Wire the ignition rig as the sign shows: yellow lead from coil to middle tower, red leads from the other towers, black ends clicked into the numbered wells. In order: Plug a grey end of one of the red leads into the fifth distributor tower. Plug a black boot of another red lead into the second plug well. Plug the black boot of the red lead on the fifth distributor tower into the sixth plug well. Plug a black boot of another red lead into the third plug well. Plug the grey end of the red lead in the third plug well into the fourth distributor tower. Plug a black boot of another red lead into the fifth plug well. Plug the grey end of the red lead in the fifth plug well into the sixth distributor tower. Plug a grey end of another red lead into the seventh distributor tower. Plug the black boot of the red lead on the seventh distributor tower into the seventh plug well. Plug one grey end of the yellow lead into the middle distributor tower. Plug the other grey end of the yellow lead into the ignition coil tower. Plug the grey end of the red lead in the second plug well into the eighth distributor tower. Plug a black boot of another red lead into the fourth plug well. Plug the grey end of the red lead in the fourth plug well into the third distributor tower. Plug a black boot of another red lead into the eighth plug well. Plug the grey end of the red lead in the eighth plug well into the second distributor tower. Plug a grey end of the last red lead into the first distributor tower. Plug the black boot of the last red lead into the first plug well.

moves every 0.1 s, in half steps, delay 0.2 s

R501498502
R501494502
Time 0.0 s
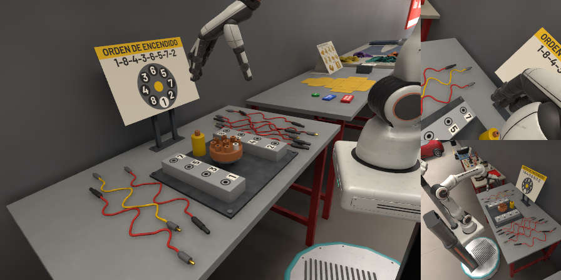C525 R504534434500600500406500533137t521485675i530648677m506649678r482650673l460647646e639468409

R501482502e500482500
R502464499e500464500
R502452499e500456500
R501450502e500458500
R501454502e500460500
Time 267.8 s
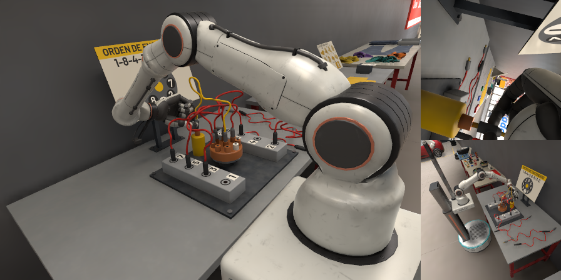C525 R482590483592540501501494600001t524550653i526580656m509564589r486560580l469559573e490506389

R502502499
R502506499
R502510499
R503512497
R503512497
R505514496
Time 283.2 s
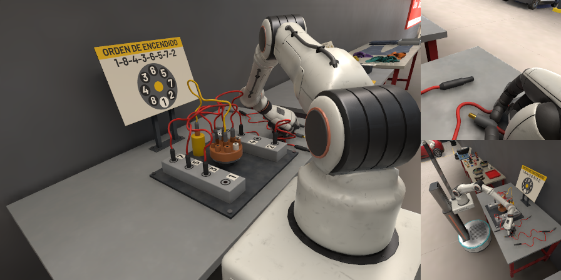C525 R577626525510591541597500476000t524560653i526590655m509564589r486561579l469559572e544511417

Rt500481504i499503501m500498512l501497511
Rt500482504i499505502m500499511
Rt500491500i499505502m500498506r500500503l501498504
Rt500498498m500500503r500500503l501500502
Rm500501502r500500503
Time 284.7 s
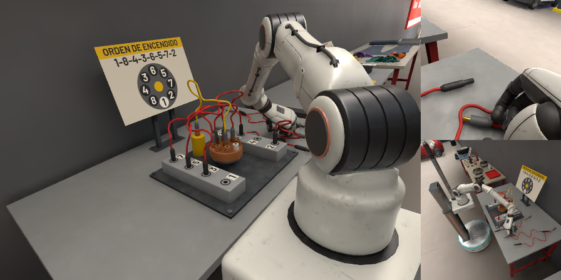C525 R577624525510591541597500476016t524540654i524593656m509562606r486557593l470555585e544509417

hold
R510496499501488502500
R521494503501476502500
R527490504500472500500
R522492505500472500500
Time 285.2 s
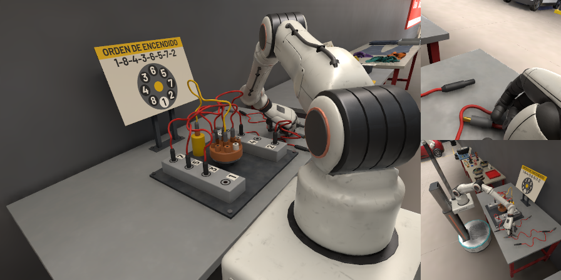C525 R579623526506591541599500485016t524540654i524593656m509562606r486557593l470555585e546507416

R512504505501482502500
R505518506
R500520506
R500512503
R498508501
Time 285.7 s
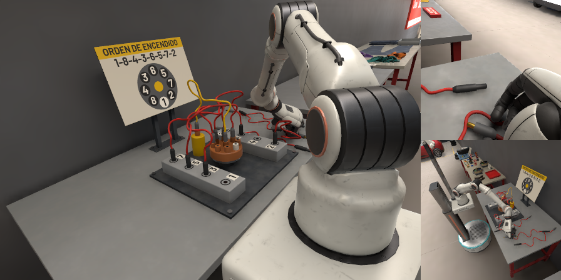C525 R581625528500591541600500498016t524540654i524592656m509562606r486557593l470555585e549505415

Ri500501502
hold
Ri499502503
Rt500503500i499500502
R499504498t500505500i500497502
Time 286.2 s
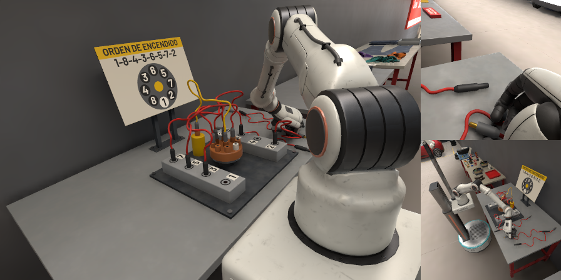C525 R582626528501591542600500498015t524540654i525591655m509562606r486557593l470555585e549506416

R497504497t500505500
R497502497i500497501
Rt500502500i499502501
R497502497t500502500
R497500497t500503500
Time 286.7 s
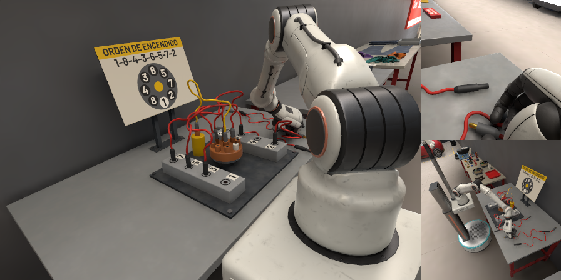C525 R582625528501591542600500498009t524546655i525590656m509562606r486557593l470555585e549506416

Rt500503500
Rt500503500i500501501
Rt500503500
hold
Rt500502500
Rt500502500
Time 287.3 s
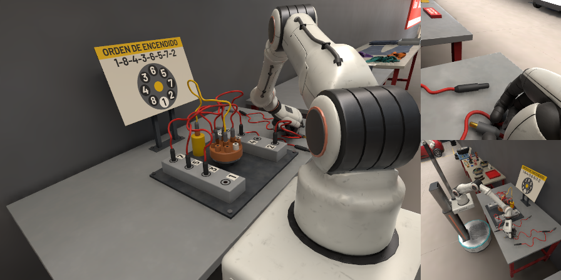C525 R581625528501591542600500498005t525550655i525590656m509562606r486557593l470555585e549506415

Rt500502500
Rt500502500
Rt500502500
Rt500502500
R500500497t500502500
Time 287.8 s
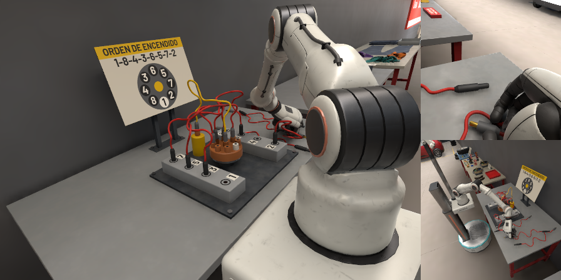C525 R581625528501591542600500498002t525553655i525590656m509562606r486557593l470555585e549506415

Rt500502500
Rt500502500
Rt500502500
Rt500501498i500497499m500500499
Rt500501498m500500497r500500498l501500498
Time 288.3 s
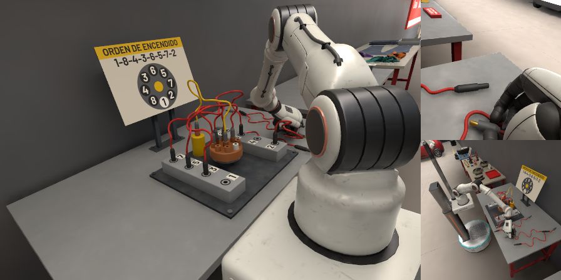C525 R581625528501591542600500498000t525555655i525590656m509562606r486557593l470555585e549506415

Ri500496499m500500496l501500497
Rt500501499r500501497
Rt500502499m500500498l500501498
Rt500503499i500497499m500500498r500501498
hold
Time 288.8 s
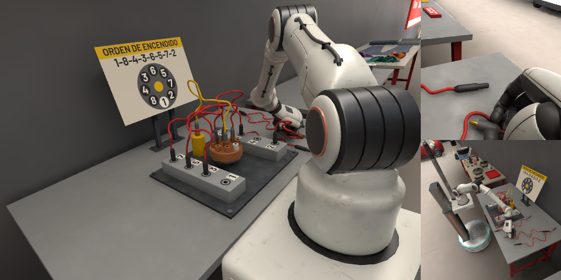C525 R582625528501591542600500498000t525555654i525588655m509562602r486558591l470556582e549506415

Rt501504498i501496499l500500499
R499498498t501505498i501495499m500500499r499500499
R499492498i501494498
R499484498t500506497m500500499r500500498l501500499
R500476497t500507496i501493497m500500499
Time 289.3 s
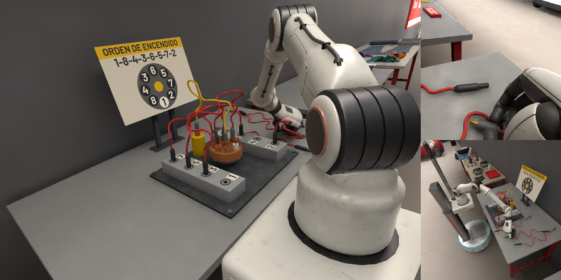C525 R581625528500591541600500498000t525556654i525588656m509562600r486558589l469556580e549505415

R500472497t500508496i501492497l501500499
R502480499t501509496m500500499
Ri502491496m500500499l500500499
Rt501510495i502490496m500500499r499501499
Rt501511494i502490495m500500499
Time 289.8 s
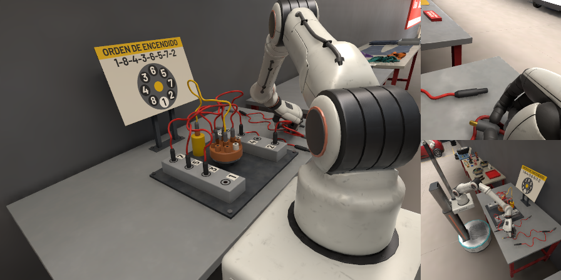C525 R581621528500591542600501498000t525556654i525587656m509562598r486558587l470556579e549502414

Ri502489495m500500497r500501498l500501498
R495496494502494499500t501512494m500500496r500501496l501501497
R484498487504480499500i502488494m500500496l501501497
R473500481506468500500t501513493i502487494m500500496r500501496l501501497
R471500478506466500500t501514493m500501497l500501498
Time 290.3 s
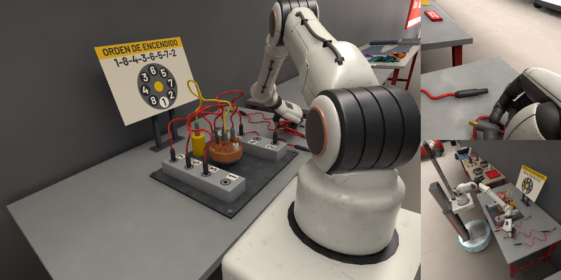C525 R580621528498590543600500505000t525556654i526587656m509562594r486559584l470558576e549500413

R472502476504464502500i502486493
R472502479504464502500t501515492i502485493m500501500
R477506483504472502500t502516491m500500501r499500501l501500501
R487512488i503484492m500500502
R498516494501496502500t502517491i503484492l501499501
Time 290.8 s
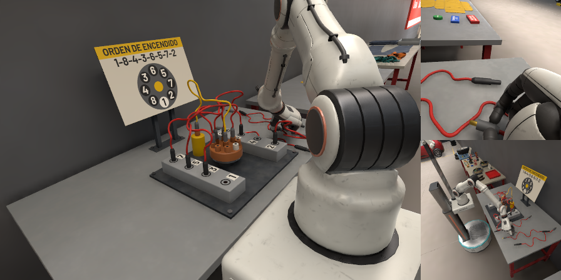C525 R572622523485589543594499534000t525556655i525587656m509563591r486560581l469559574e552491408

R502512499t502518490
R502506499t502517491m500500499r500501499
Rt501513493i502488494m500500497r500501498l500501498
Rr500501497
Rm500501498r500501498l500501498
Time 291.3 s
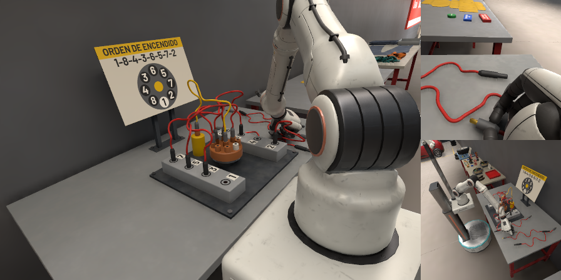C525 R571625522483589543592500538000t525556655i525587656m509563592r486560582l469558575e552493409

Rm500501499
hold
R500498497t501510494i502490495r500501499
R500500497t501504498i501496498r500500499
R500502497t500499500i500501500r500499500
R501504502
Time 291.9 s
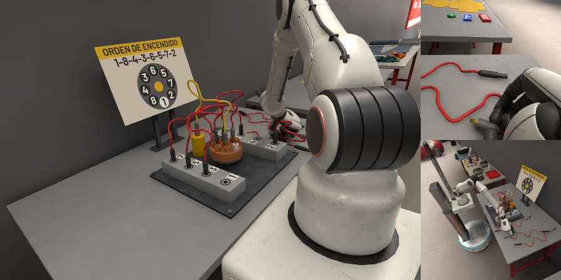C525 R571626522483589543593500538000t525556655i525587656m509564590r486561580l469559572e552493409

R501506504t499498500i499502500
R503506503t500497500i500503500r500501500
Rt500496500i500504500
Rt500496500i499504500
hold
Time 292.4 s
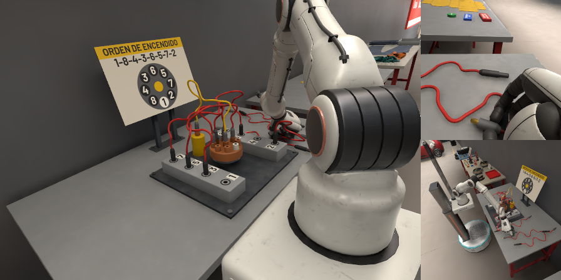C525 R571627523483589543593500538004t525553654i525590656m509564590r486560580l469559572e552494410

hold
hold
Rt500499501
hold
R500498500500502500500t499491501i499505501m500498505r500498503l500499502
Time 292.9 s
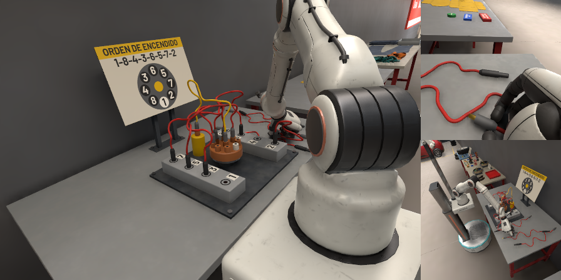C525 R571627523483589543593500538007t525550654i524593656m509564590r486561580l469559572e552494410

R502496506497508500500t499489500i499505501m500499508r500499505l501497508
R505496509496512498500t499489500i499505501m500500508r500499505l500499506
R505500509495512497500t500496500m499500509r500498509l501499503
R502504509495510497500t500501500m499499509l501499506
R501504504497506500500t500503500i500496500r500499507
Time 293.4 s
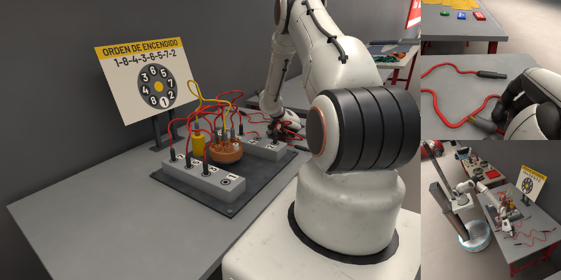C525 R573626525487590542595500531020t524539654i524597656m509563599r486558587l469557579e551497411

hold
hold
hold
Rt501511496i502489496m500500497r499500497l500500498
R497502500t502521491i504479491m500499495r499500496l501500496
R497500503t503527488i505475487r500500496l501501496
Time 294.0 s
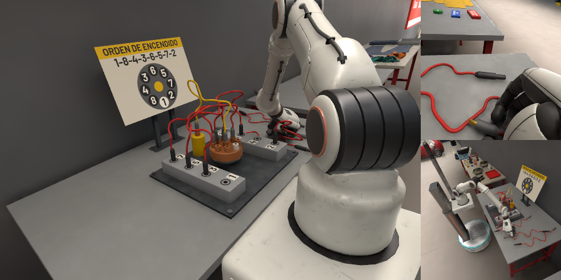C525 R573627526488591541596500528012t525544654i525592655m508562605r486557593l470556584e550498412

Ri503482491m500500495r500500496l501501496
Rt502517494i503485494m501500495r500501496l501501496
Rt501512495i502488495r500501496
Rt501507497i502491497m500500496r500501496l500501497
Rt500504497i500493497m500500496r500501496l500501497
